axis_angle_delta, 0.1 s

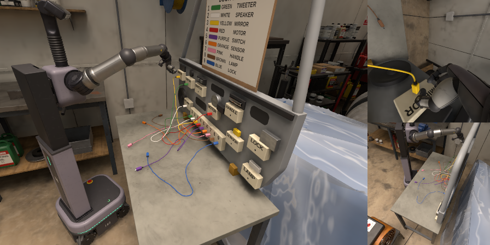R 670 -296 334, 46 -57 -68, 39 82 -42, 12, tips 18 21 91, 15 54 92, 6 38 53, -8 36 47. Base. Camera -348 -1199 673, 69 55 -48, 63 -77 3

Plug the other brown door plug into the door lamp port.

position: -2.6 1.5 1.7; rotation: 0.69 0.65 -0.32 0.2; gripper: 1.7; thumb: -0.4 -0.2 0.0; index: -0.1 0.5 0.0; middle: 0.0 -0.1 0.4; ring: 0.0 -0.1 0.3
base: 0.0 0.0 0.0
